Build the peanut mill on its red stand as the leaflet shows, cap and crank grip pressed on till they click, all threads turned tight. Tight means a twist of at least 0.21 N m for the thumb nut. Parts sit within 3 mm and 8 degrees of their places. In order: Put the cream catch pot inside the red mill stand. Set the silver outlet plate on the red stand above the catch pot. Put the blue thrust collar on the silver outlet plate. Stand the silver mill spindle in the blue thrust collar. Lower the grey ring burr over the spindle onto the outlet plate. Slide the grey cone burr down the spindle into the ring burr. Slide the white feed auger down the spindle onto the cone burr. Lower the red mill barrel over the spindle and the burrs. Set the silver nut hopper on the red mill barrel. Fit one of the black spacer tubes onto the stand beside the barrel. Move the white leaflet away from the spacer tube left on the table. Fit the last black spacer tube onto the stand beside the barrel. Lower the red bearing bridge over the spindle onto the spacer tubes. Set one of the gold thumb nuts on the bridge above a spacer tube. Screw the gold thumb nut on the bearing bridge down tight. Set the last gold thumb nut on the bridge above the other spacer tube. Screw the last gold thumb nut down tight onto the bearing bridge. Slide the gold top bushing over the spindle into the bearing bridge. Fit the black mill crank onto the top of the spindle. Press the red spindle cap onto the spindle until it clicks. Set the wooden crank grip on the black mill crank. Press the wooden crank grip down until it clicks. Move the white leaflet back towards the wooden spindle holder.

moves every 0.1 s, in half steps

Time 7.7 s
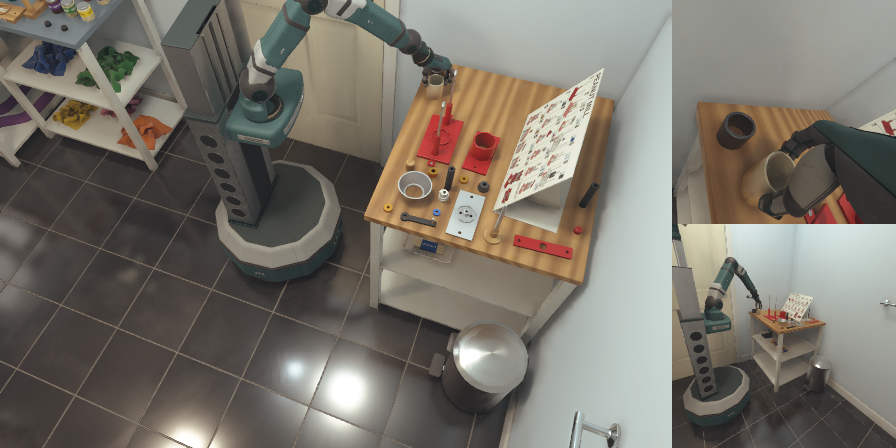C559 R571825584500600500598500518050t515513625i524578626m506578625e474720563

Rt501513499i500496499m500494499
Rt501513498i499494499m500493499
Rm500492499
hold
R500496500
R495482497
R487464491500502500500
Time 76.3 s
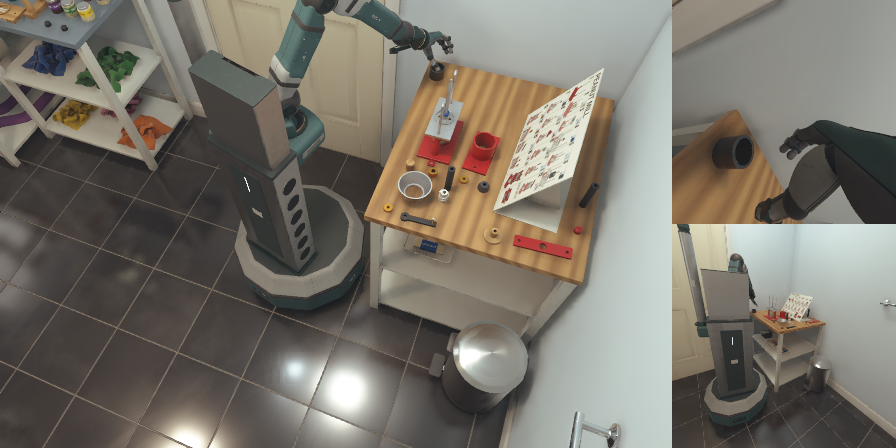C559 R577816602552583481549490587072t515503624i523590625m506590625e481714555

R483544544502492501500
R490528525502496501500
R495516511
R498510503
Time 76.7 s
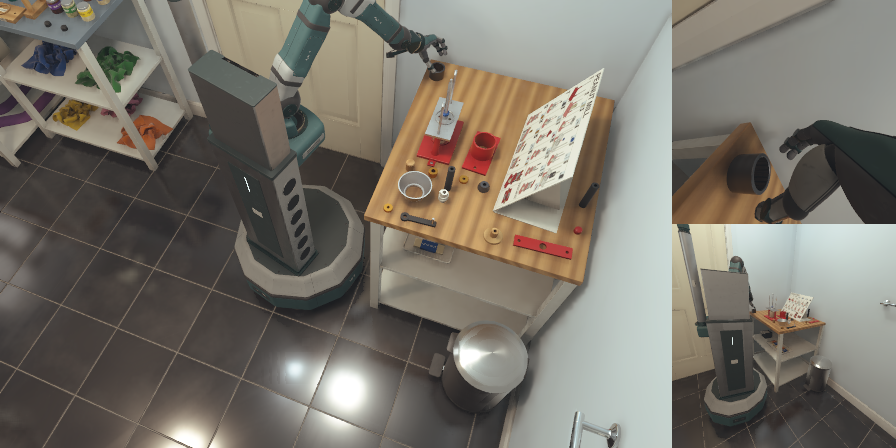C559 R575823608552583483545489588072t515503624i523590625m506590625e484717559

R499506502
hold
hold
hold
R500514500
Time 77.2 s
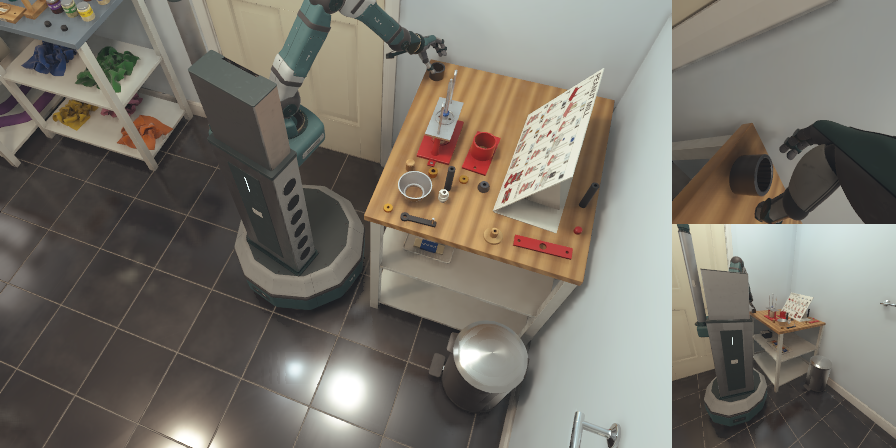C559 R575824608552584483545489588072t515503624i523590625m506590625e484717559

R500530500
R499538502
R499534502
R499520502
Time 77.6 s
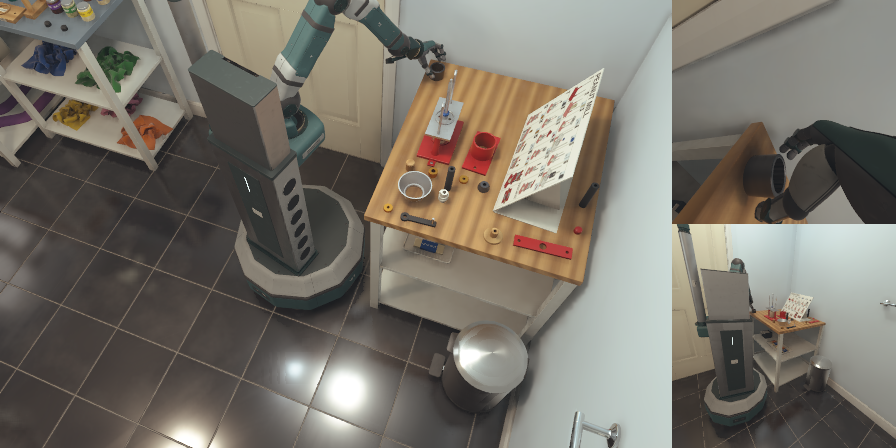C559 R574830608552584483545489588072t515503624i523590625m506590625e488720561

R500508500
hold
R500500500t500506500i500495500m500495500
hold
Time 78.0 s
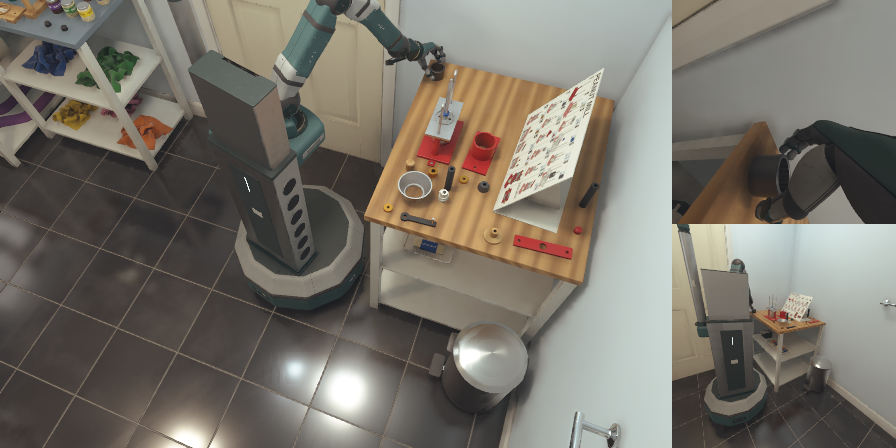C559 R575832608552584483545489588067t515506624i523587625m506588625e489720562

Rt500506500i500495500m500495500
Rt500505500i500495500m500495500
Rt500505500i500495500m500495500
Rt500504500i500495500m500495500
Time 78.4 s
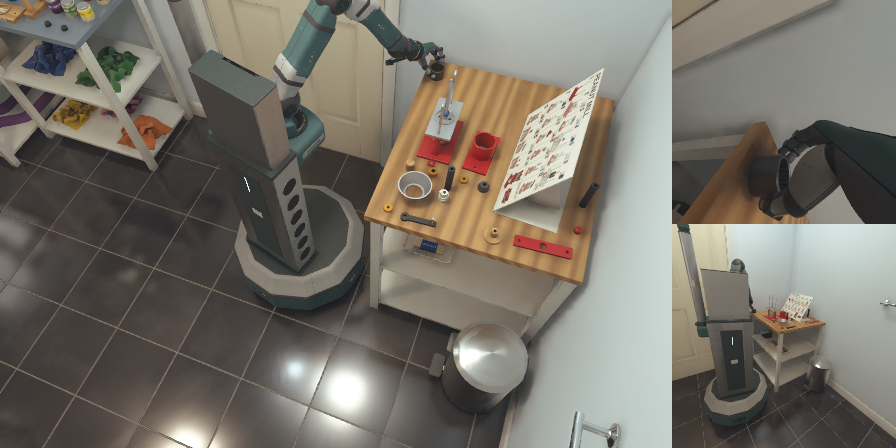C559 R575832608552584483545489588054t515512624i523581625m506581625e489720562

Rt500504500i500495500m500495500
Rt500504500i500495500m500495500
Rt500499500i500495500m501500500
Rt500502500i500499500m500499500
Rt501508499i500498499m500497499
Rt501514499i500496500m500494499
Rt501514498i500495499
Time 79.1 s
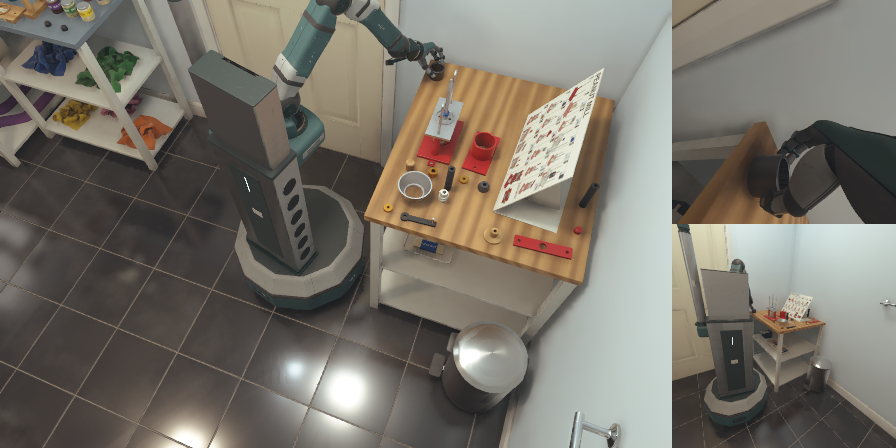C559 R574832608552584483545489588048t515515624i524577625m506579625e489720562

Rt501514498i499493499m500493498
Rm500492498
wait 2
R500476500
R498448499
R499418494
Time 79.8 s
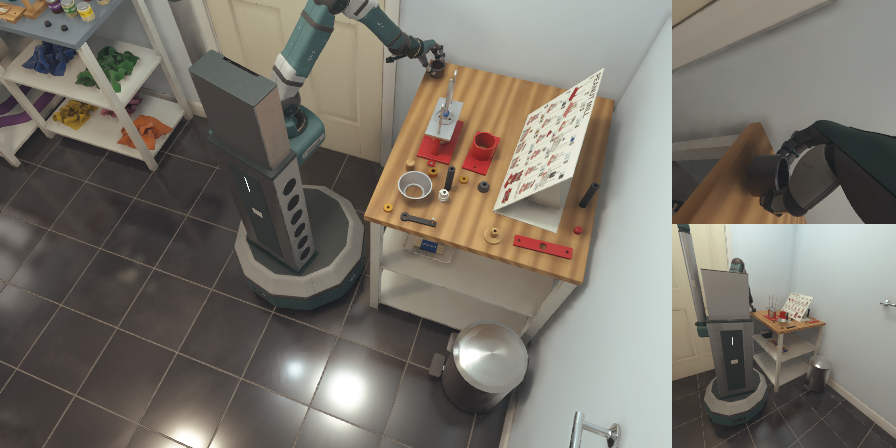C559 R575827608552584483545489588048t516515624i524577625m507578625e486718560

R498400489
R499390480500504500500
R499390467500506500500
R500394456500508500500
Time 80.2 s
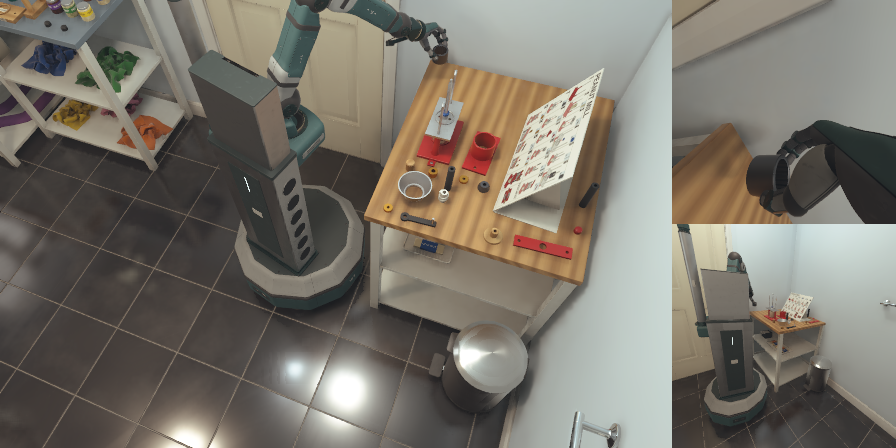C559 R574806604552584482547489587047t516515624i524577625m507578625e474710552

R498400444500510500500
R497410432500512500500
R497416422500514500500
R499422416499514502500
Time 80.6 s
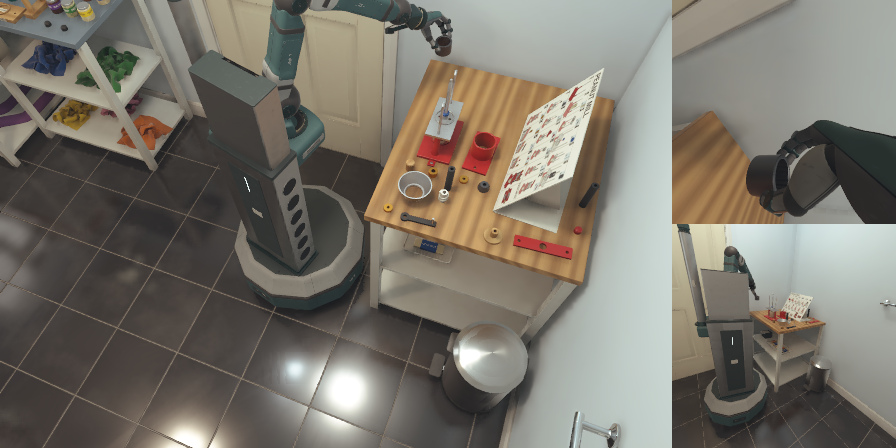C559 R573787591551584479554489583047t516515624i524577625m507578625e462706544

R498424413499516502500
R499428408500518500500
R497432404498518499500
R497440400498520499500
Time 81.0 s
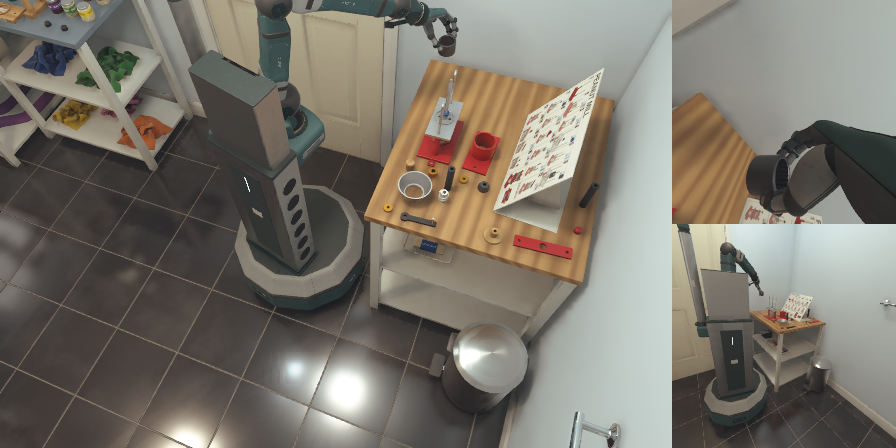C559 R572774576548584473562489577047t516515624i524577625m507578625e451704538

R497446397500522500500t499514499
R497452393500522500500
R498458388499524502500
R498466386499524502500
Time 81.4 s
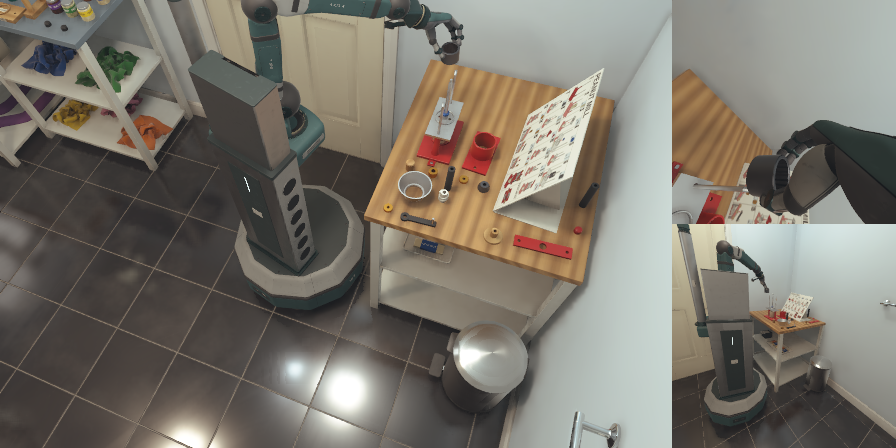C559 R571763553543584466574489566047t515515625i524577625m507578625e443703536

R498476388498524499500
R497504407498520499500
R497536432500516500500
R501568461
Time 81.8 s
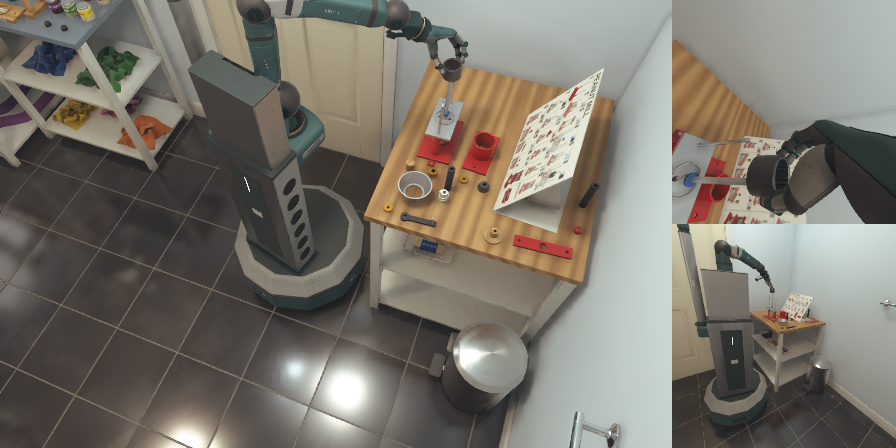C559 R570763535537584460583489555047t515515625i524577625m507578625e441704536

R501586481
R500594493
R500594497
R498594499
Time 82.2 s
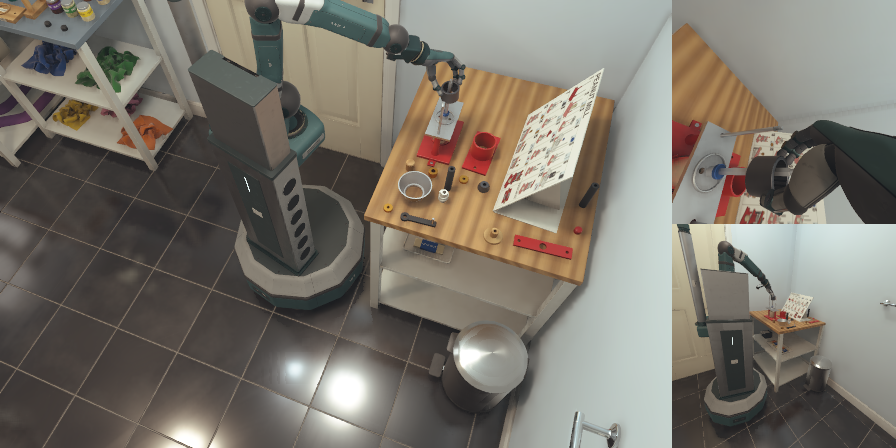C559 R570782533537584459584489554047t515515625i523576625m507578625e447703536

R500590500
R500576500
R500560500
R499536502
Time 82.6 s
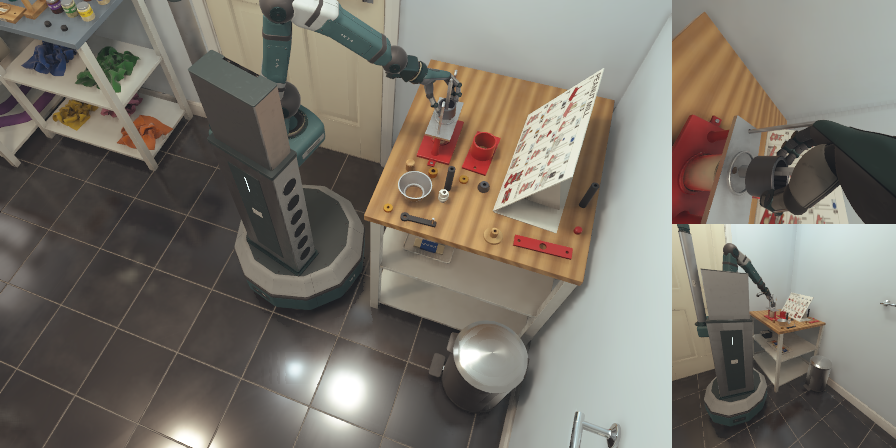C559 R570798533537584459584489554047t515515625i523576625m507578625e456704536

R497520500
R500508500
R500504500
hold
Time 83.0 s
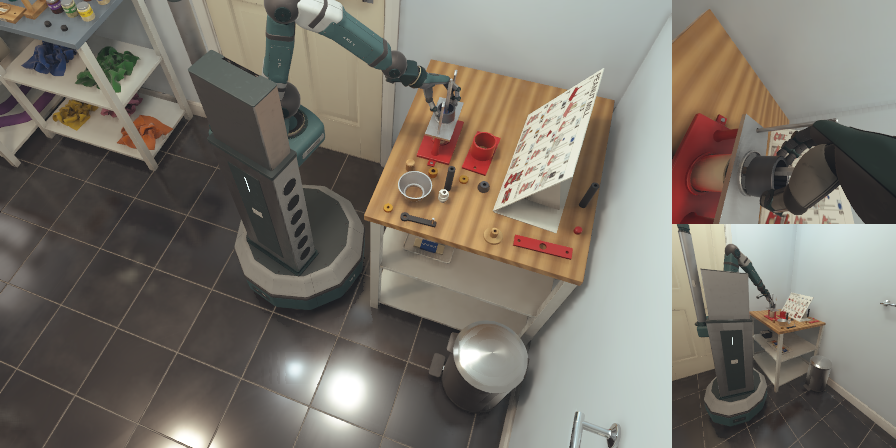C559 R570801533537584459584489554047t515515625i523576625m507578625e458705536

hold
hold
R502502504499498509500
R505504506497496518500
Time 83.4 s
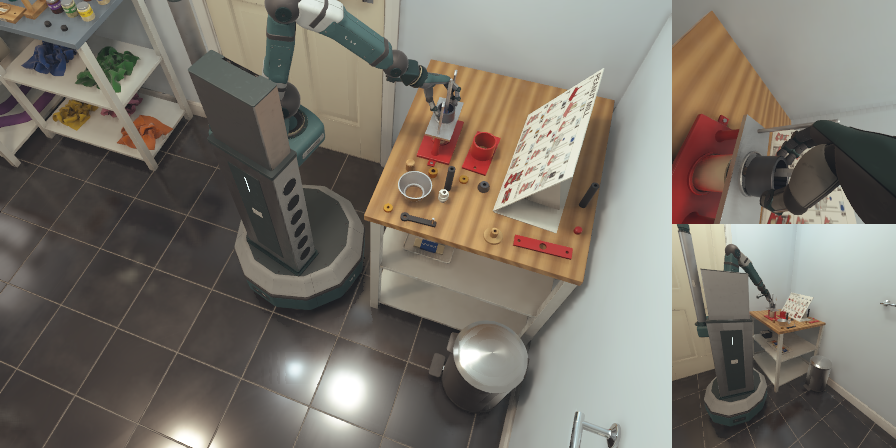C559 R570802534534585459584493554047t515515625i523576625m507578625e459705536

R505510506497496515500
R502514504499498509500
R500514503
hold
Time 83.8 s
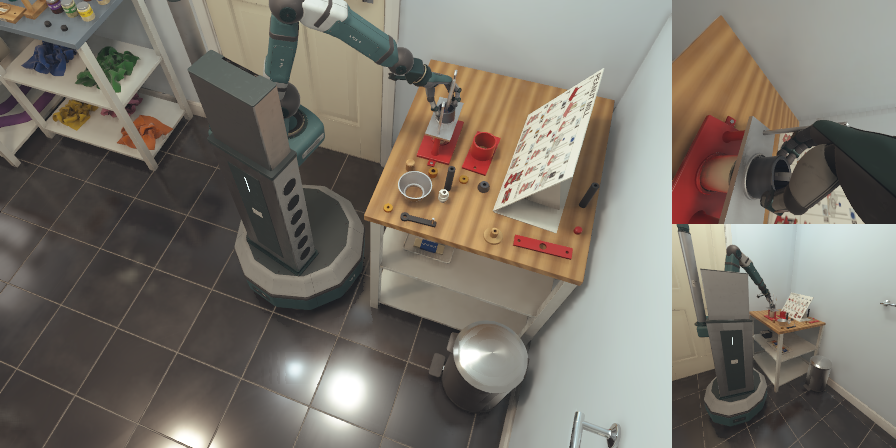C559 R571803534530586459583498556047t514515625i523576625m507578625e461705536

Rt501514498i500495500
R500508500
hold
hold
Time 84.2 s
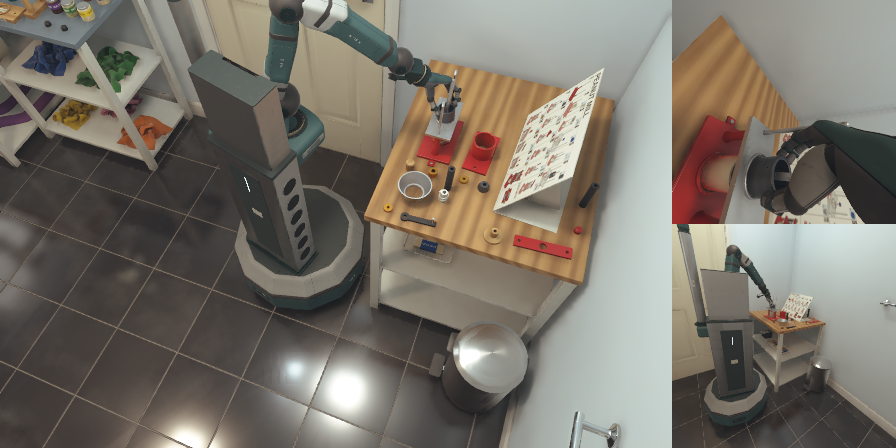C559 R571803534530586459583498556047t514515625i524576625m507578625e461705536

R501506498
R501502498
R500498500
R500496500
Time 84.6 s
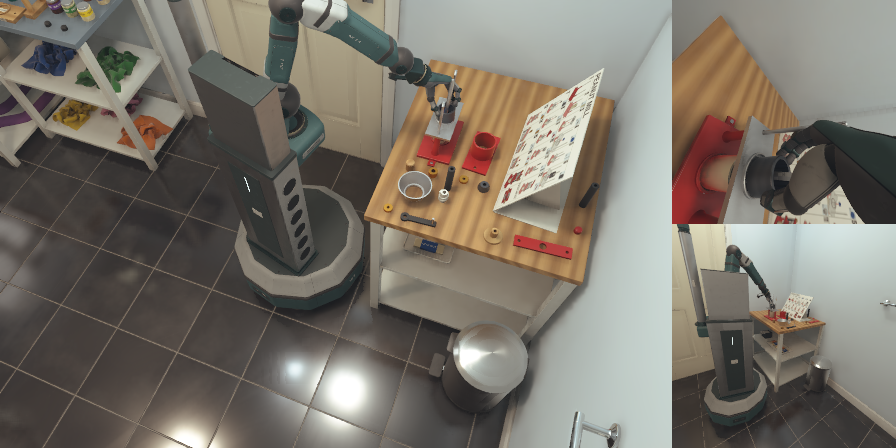C559 R571803534529586459583498556047t515515625i524576625m507578625e461705536

R500496500
R500496500
R500496500
hold
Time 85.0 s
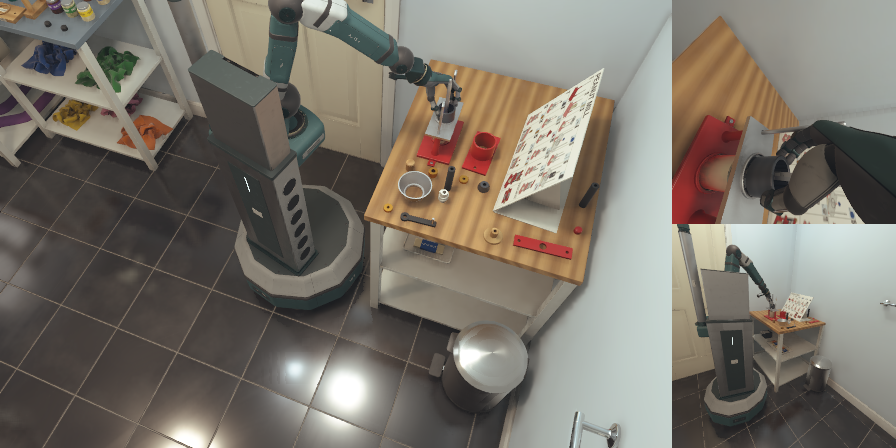C559 R571802534529586459583498556047t515515625i524577625m507578625e461705536

R500498500
hold
R502504501i500494499m499493499
R504510501
R504512501
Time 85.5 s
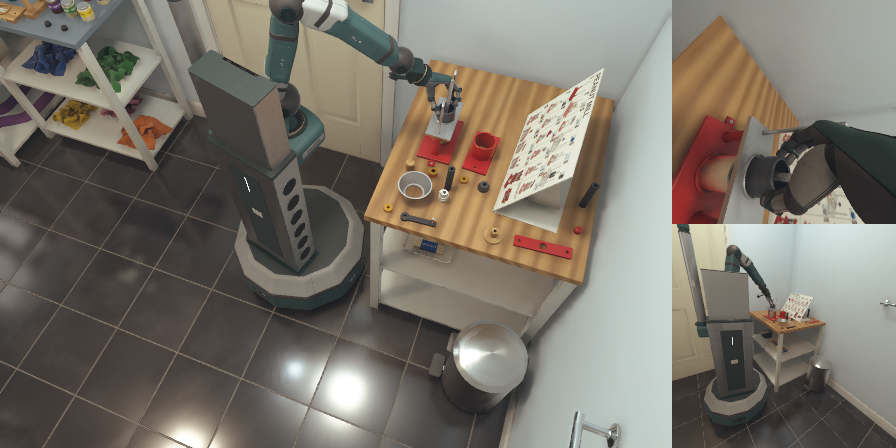C559 R571803534529586459583498556047t515515625i524576625m506578625e461705536

R503508500
hold
hold
hold
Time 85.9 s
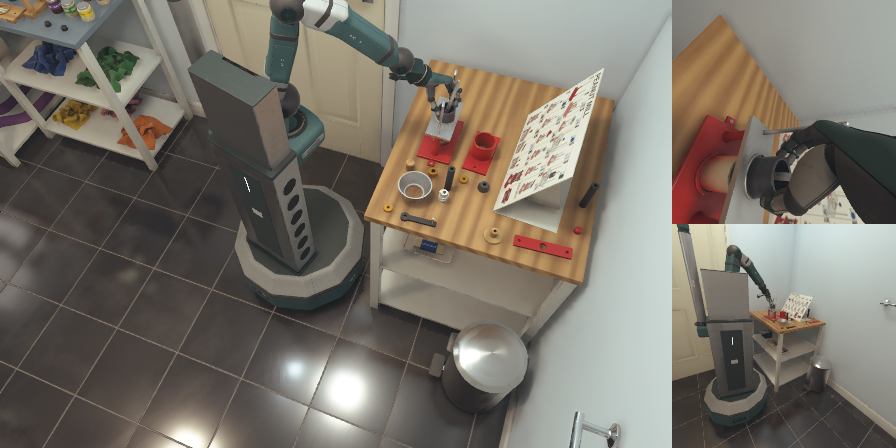C559 R571803534530586459583498556047t515515625i524575625m506577625e462705536

hold
R503504500
R503500500
R502496501
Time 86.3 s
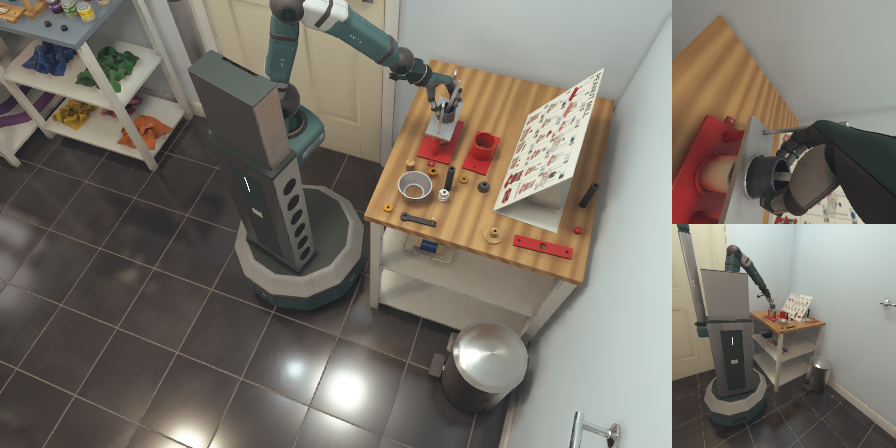C559 R571803534529586459583498556047t515515625i524575625m506577625e462705536

R502494501
R502494501
hold
hold
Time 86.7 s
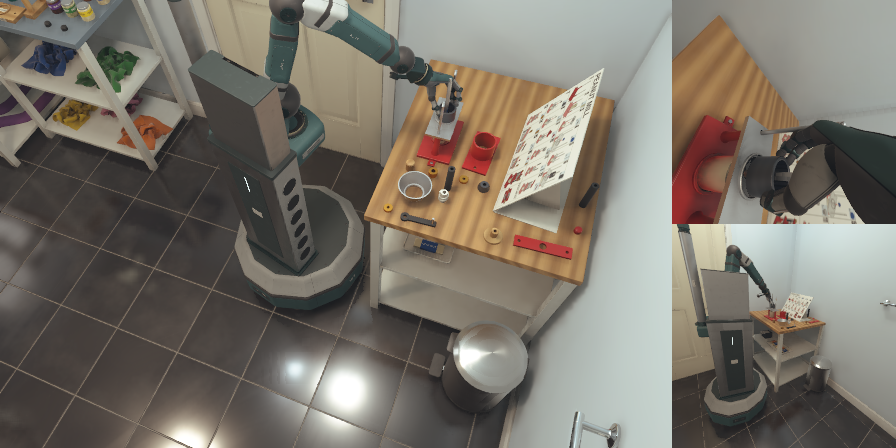C559 R571802534529586459583498556047t515515625i525576625m506578625e461705536

hold
hold
Rt502514498m500494499
hold
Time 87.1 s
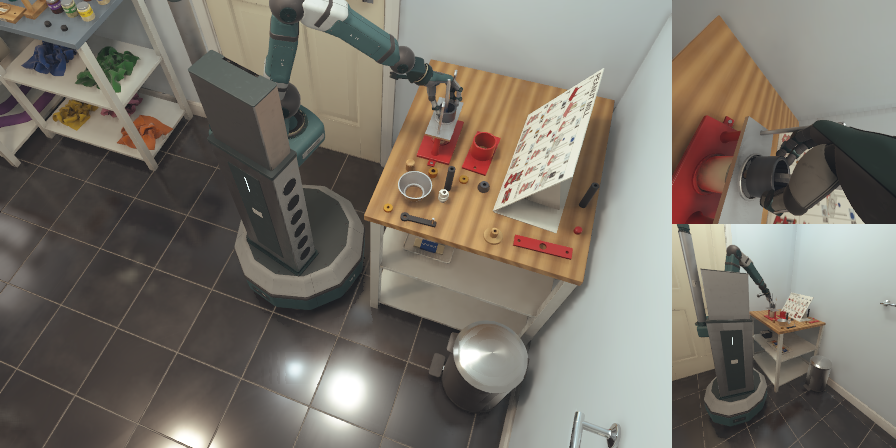C559 R571802534529586459583498556047t515515625i525576625m506578625e461705536

R497500500499500502500
R496502499
R497508500500500503500
R498510499
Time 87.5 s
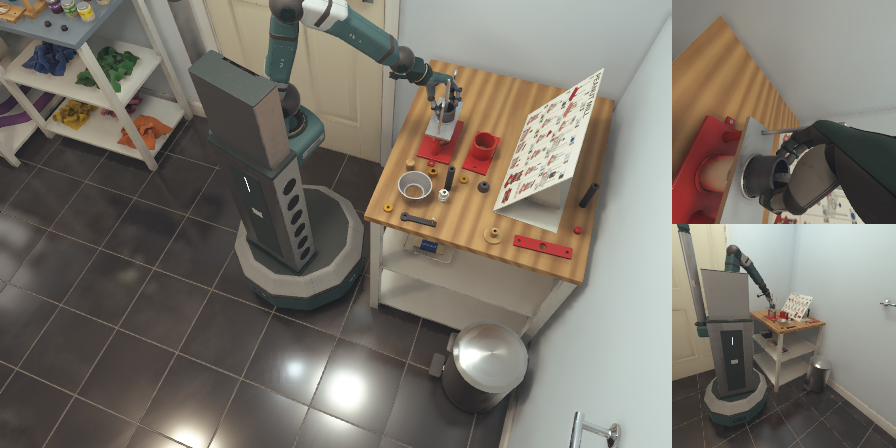C559 R571802534529587459583499556047t517515625i524576625m506578625e461705536

R500510500
hold
Rt499514498i499494500
hold
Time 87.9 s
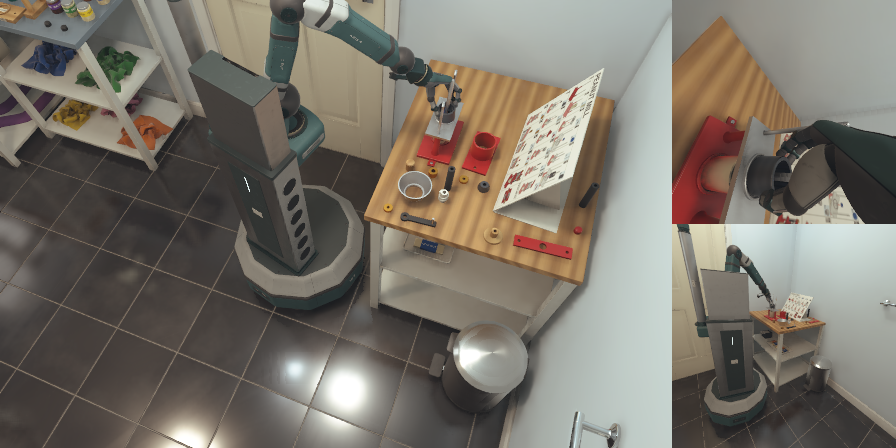C559 R571803534528587459583499556047t516515625i524576625m506577625e462705536

hold
hold
R500502500
R500498500
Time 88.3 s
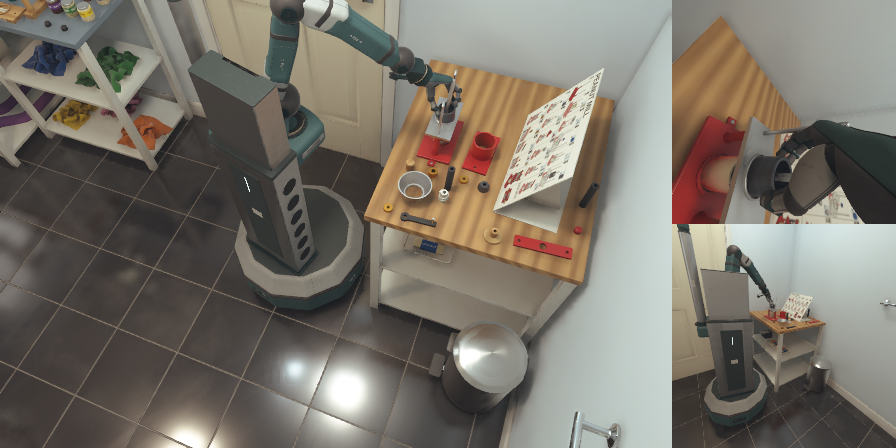C559 R571803535528587459583499556047t515515625i524576626m506577625e462705536

R500494500
R500492497
R500492497
hold
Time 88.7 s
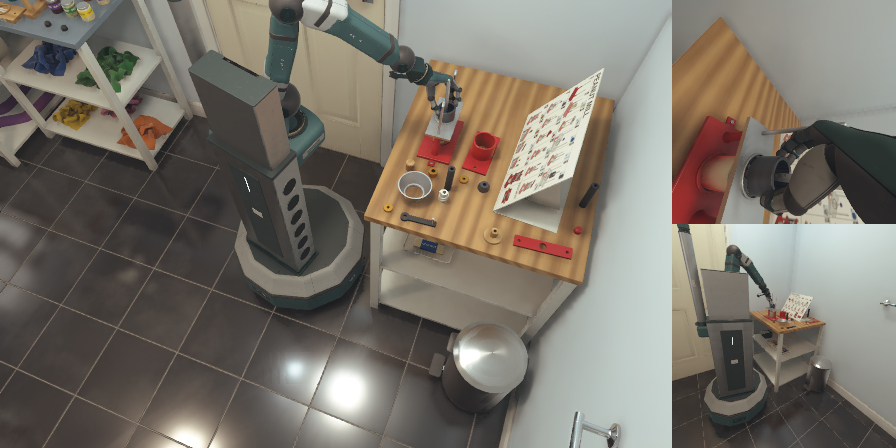C559 R571802534528587459583499556047t515515625i524576626m506578626e461705536

hold
hold
R499500502499498504500
R496502502498498506500
R496508502
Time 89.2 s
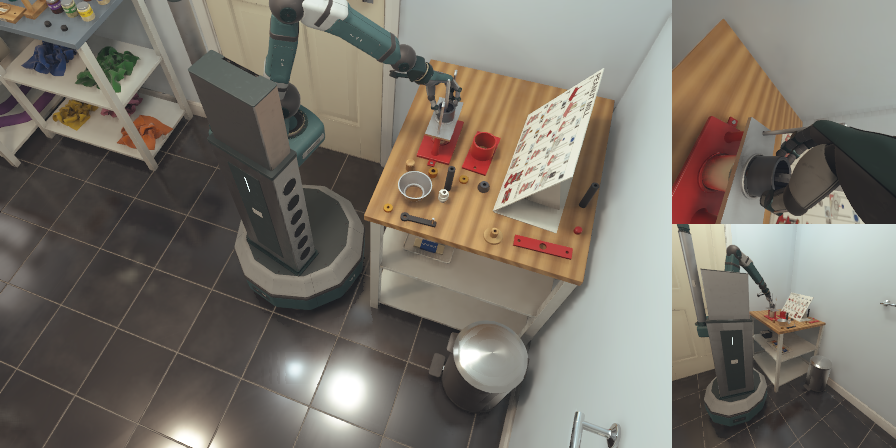C559 R570802535526587459583502556047t515515625i524576626m506578626e461705536

R497512500
hold
hold
hold
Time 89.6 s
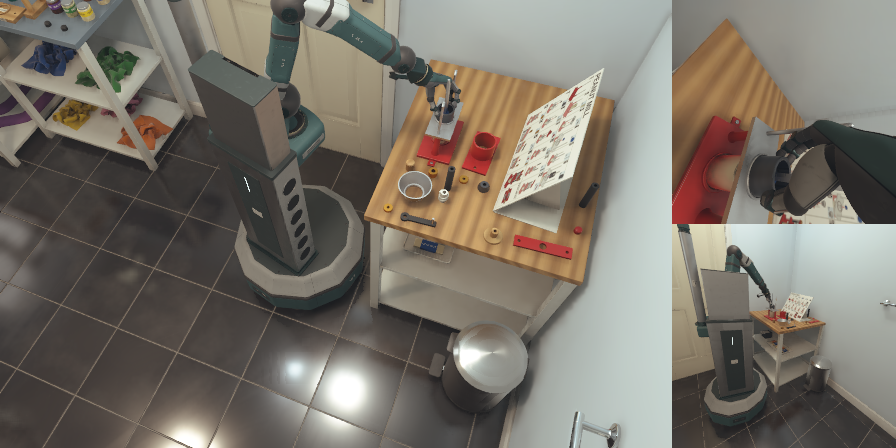C559 R570804535526587459583502556047t515515624i524576626m506578626e462705536

R500500500t500509499i499496499m500496499
Rt500502500i500499500m500499500
Rt500498500i500502500m500502500
Rt500496500i500504500m500503500
Rt500494500i500508500m500506500
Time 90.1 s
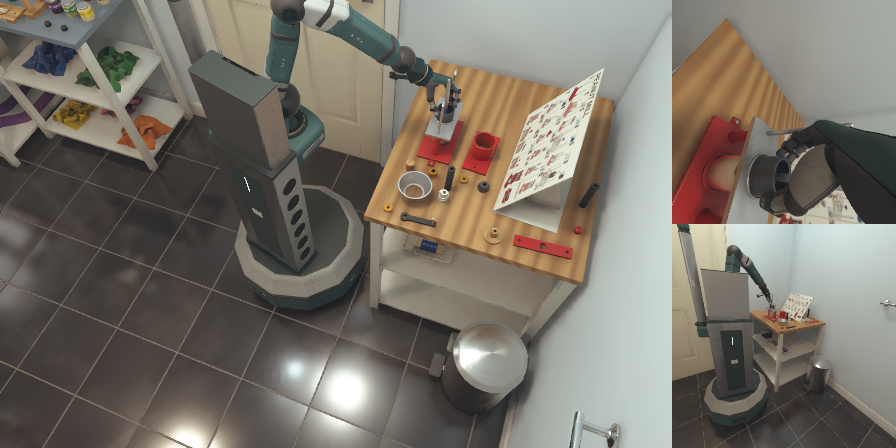C559 R570804535526587459583502556051t515513625i524579626m506580626e462705536

Rt500490500i500511500m500509500
Rt500494500i500507500m500506500
Ri499505499
R502492501i499504499
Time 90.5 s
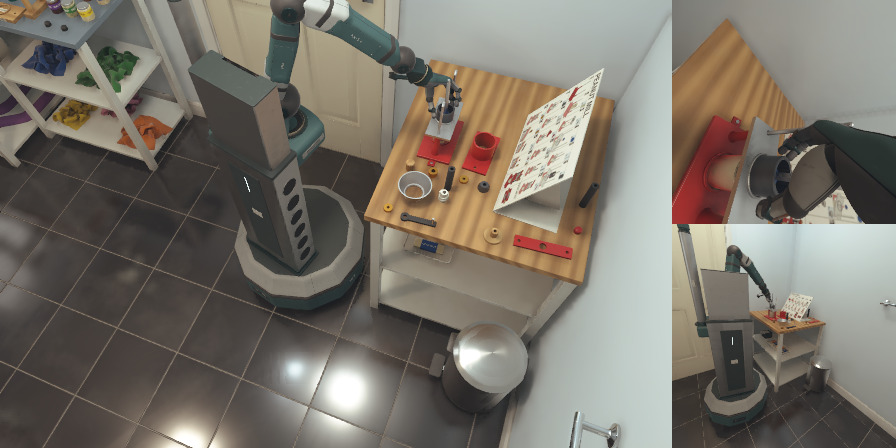C559 R570804535526587459583502556066t515506625i524586626m506588626e462705536

R502470501
R502440501i500505499m501500499
R502412501i501506499
R502394501
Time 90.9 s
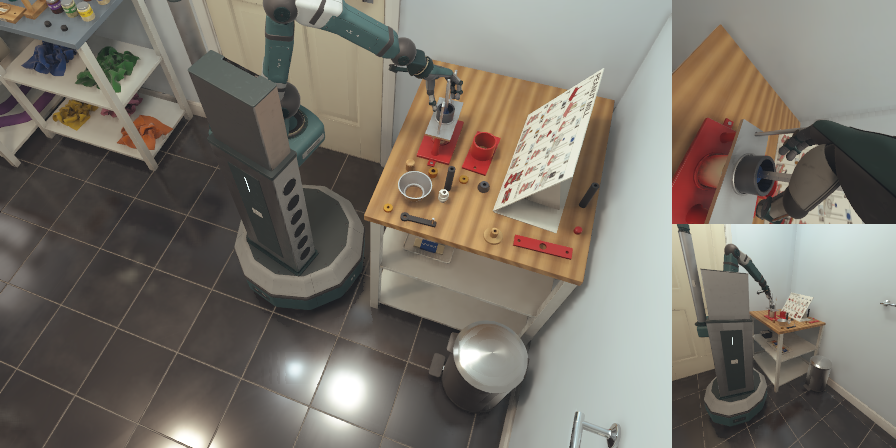C559 R570796535526587459582502556066t515505625i523585626m506588625e456704536

R504386501i501507499
R503392500
R501414498i500502500
R500438497i500497501
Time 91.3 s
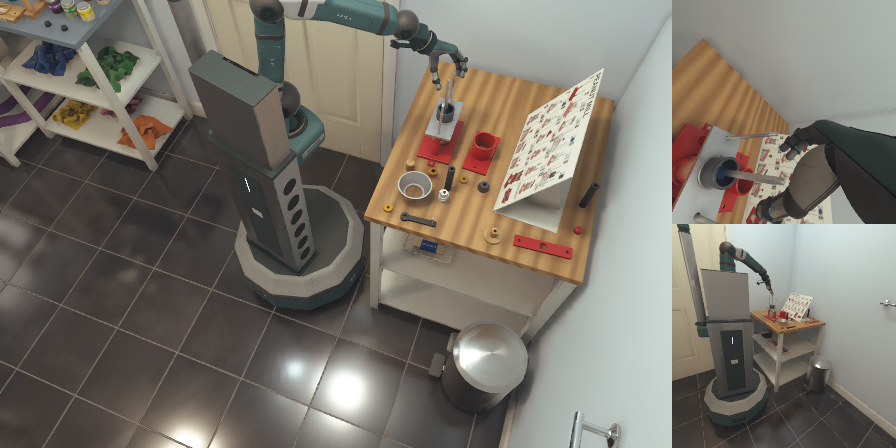C559 R570773535526587459582502557069t515505625i524592625m507588625e449704536

R501468498
hold
hold
hold
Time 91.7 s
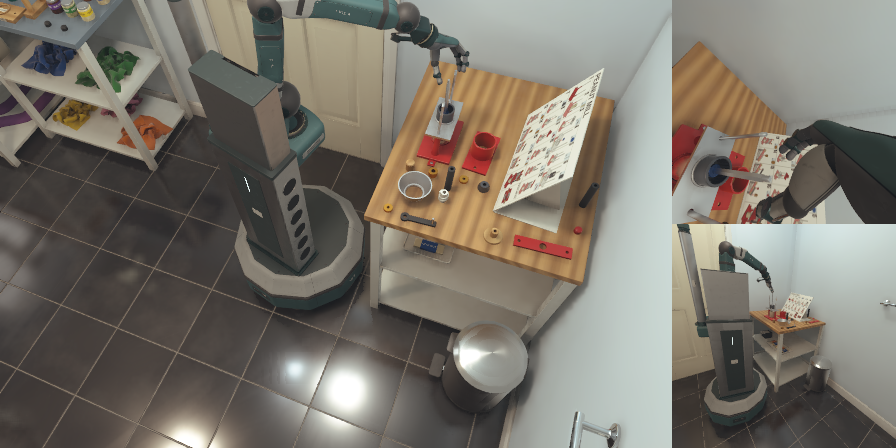C559 R570769535526587459582502556068t515505625i524588626m507588625e448704536

R500490500
R500482500
R500484500
hold
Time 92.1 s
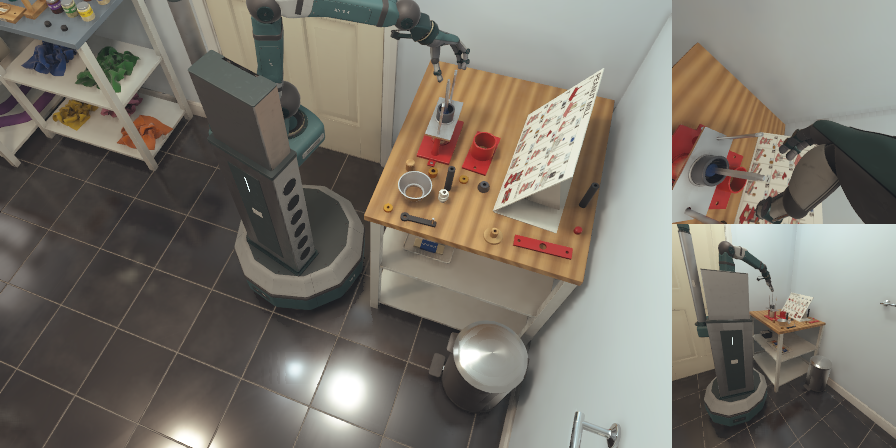C559 R570766535526587459583502556068t515505625i524588626m507588625e447703536

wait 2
Rm500499500
Rt501496500i498505500m499489498
Rt501490500i495511500m498467481
Rt501485499i494514499m499461463
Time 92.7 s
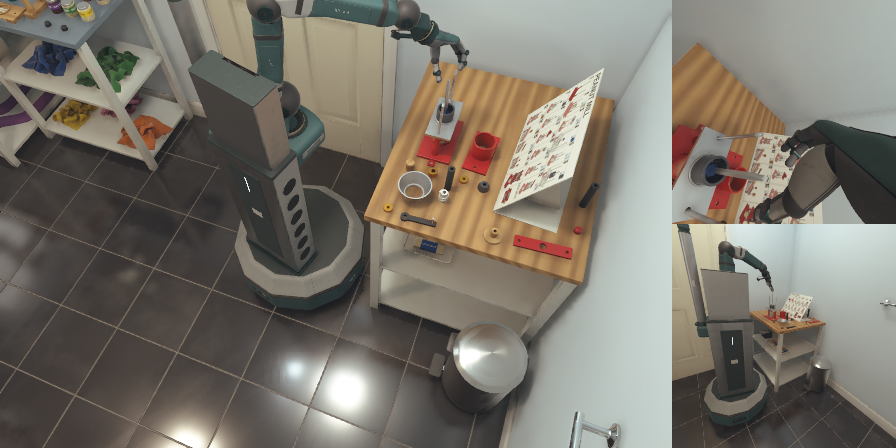C559 R570766535526587459583502556067t515502625i522594626m506573620e447703536

Rt500486499i493512498m500470459
Rm501487472
hold
Rm501499494
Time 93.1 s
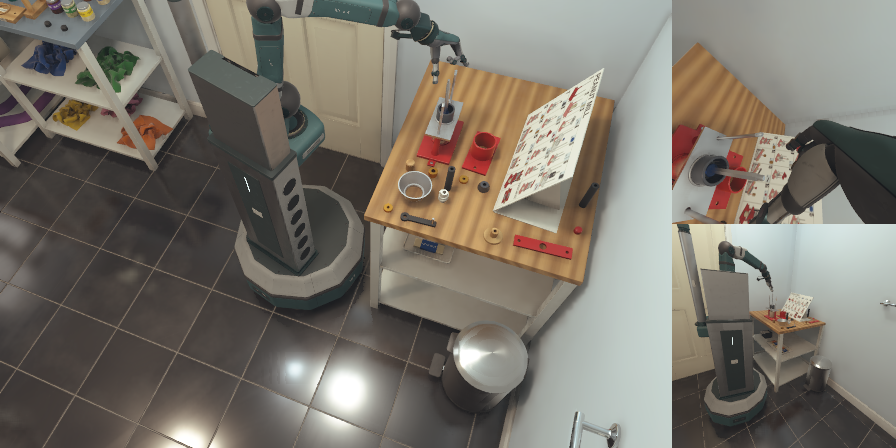C559 R570766535526587459583502556071t515488623i515604624m506543579e447703536

Rm500500495
R508504496503506502500t500511501i500487501
R521512488509512501500
R536522477513520502500t500514501i500487501
